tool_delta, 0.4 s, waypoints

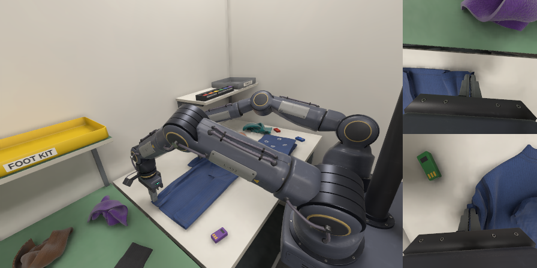R -57 534 901, -8 99 8, 72 11 -68, 3. L -253 542 600, -3 100 2, -73 -3 69, 2. Base. Camera 563, -4 41 91, 100 9 0

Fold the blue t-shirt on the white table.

R498474458526500498497 L501518487490500497498 B500500500
